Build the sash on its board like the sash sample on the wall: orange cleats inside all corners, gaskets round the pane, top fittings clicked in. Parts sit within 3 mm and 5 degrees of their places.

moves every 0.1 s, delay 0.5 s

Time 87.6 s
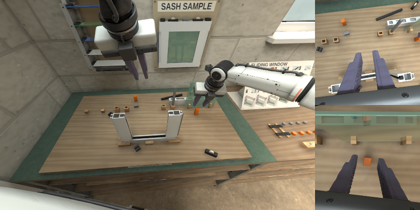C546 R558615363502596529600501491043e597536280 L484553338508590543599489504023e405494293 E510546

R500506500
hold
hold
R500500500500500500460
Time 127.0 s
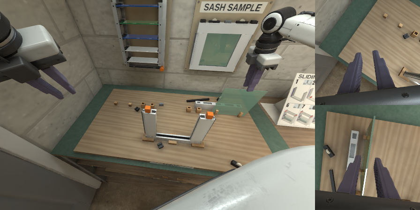C546 R608584359520598497487499401028e619525290 L430553315485590541583489555023e386494236 E479546

hold
R500500500500500501472
hold
hold
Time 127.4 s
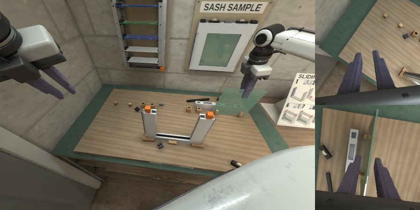C546 R608593359520598498487500401028e620528290 L430553315484590541583489555023e386494236 E479546

hold
hold
hold
hold
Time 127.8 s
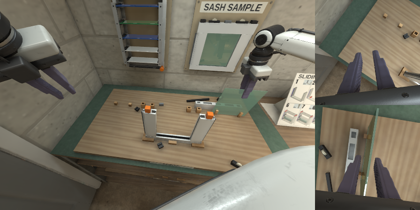C546 R609594359519598498487500401028e620528290 L430553315485590541583489555023e386494236 E479546

hold
R500489500
R500478502
R499464502e495486504
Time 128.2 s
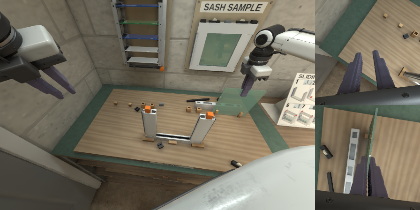C546 R609594359519598499487501401004e620528289 L430553315484590541583489555023e386494236 E479546

R497457501500499499500
R491459497500492499500
R484466493500483500500
R476471490500476500500
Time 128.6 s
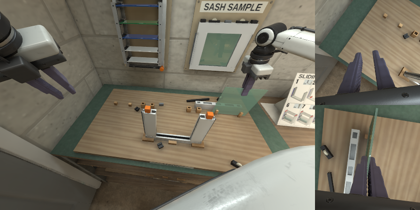C546 R609591359519598498487500401004e620528289 L430553315484590540583490555023e386494235 E479546

R471474488500471500500
R469476487500469500500
R469476487500469500500
R468476487500470500500
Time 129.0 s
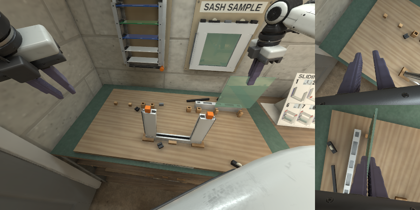C546 R606574359520598499496500400004e619523291 L430553315484590540583489555023e386494236 E479546

R468476487499470500500
R468476487499469501500e497488500
R468476487500469501500
R468476487500470500500
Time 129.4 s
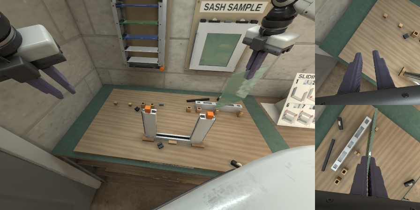C546 R593563354518598508540500408004e620522289 L430553315484590540583489555023e386494236 E479546

R468476486500470499500
R468476486500469500500
R468476486500469500500
R468476486500469500500e491483503
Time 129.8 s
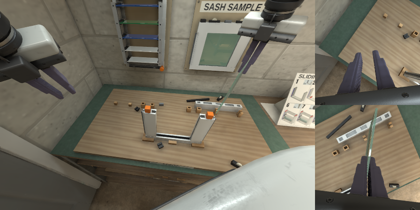C546 R579553348512598515578500437004e619519289 L430553315484590540583489555023e386494236 E479546

R468476486500470500500
R468476486500470500500
R468477486500469500500
R468480485500469500500
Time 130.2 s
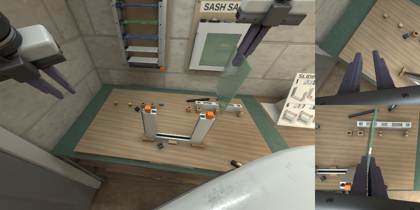C546 R565543342504598519598500480004e616514291 L430553315484590540583489555023e386494236 E479546

R469484485500470500500
R469491485500470501500e489490505
R468496485500469501500e489492505
R469498484500469500500e487493507
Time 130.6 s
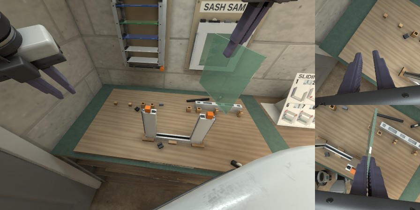C546 R551532336495598518596500527004e611506293 L430553315484590541583489555023e386494236 E479546

R469499484500469500500e485494509
R469502484500470500500e485495510
R471505485500471500500e485497510
R477516488500477500500
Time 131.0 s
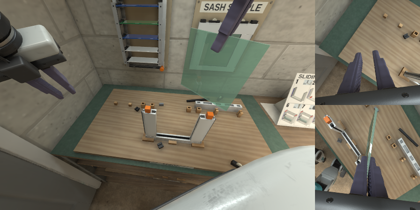C546 R537527329487598514573500569004e605501296 L430553315484590541583489555023e386494236 E479546

R485526492500485500500
R493525496500492500500
R498518498
R500509500
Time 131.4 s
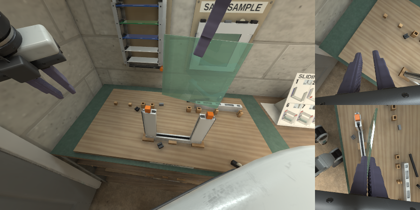C546 R523528322482598506533500594004e599498300 L430553315484590541583489555023e386494236 E479546

hold
hold
hold
R500499500
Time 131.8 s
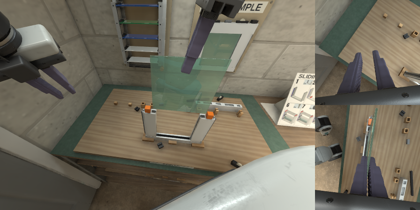C546 R517538319481598502513500599004e597501303 L430553315484590540583489555023e386494236 E479546

R500501500
R500503500501501501500
R500504500
R500503499500500500500
R500503500
R500504500
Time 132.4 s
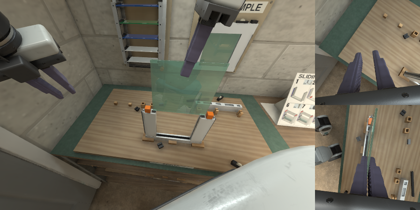C546 R517540319481598502514500599004e597503304 L430553315484590541583489555023e386494236 E479546

R501504500
R501504500
R500503500
R500503499
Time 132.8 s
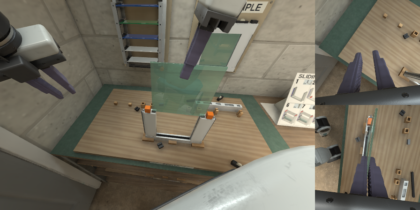C546 R517542319481598503514500599004e598504304 L430553315484590541583489555023e386494236 E479546

R500503499
R500504500
R500504500
R500502500
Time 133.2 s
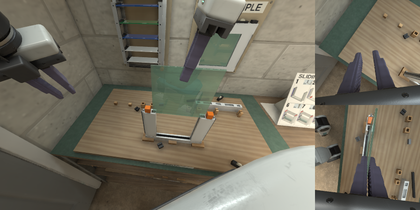C546 R517544319481598503514500599004e599505304 L430553315484590541583489555023e386494236 E479546

R500500500
hold
hold
R500512499e504503499
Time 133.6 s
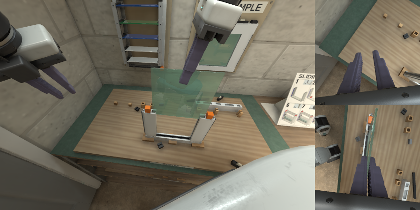C546 R517546319481598503514500599004e599506304 L430553315484590541583489555023e386494236 E479546

R500526499e506507499
R500531500e506511501
R500531500499499500500e505512502
R500531499e505511501
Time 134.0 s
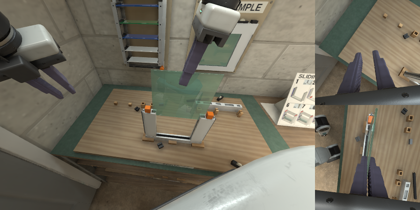C546 R517547319481598503514500599004e599506304 L430553315484590541583489555023e386494236 E479546

R500530500
R500529500
R500530500
R501530499
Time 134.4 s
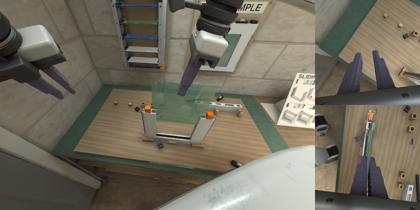C546 R517559319481598503514500599004e601509304 L430553315484590541583489555023e386494236 E479546

R501528499
R500522499
R500514500
R500505500
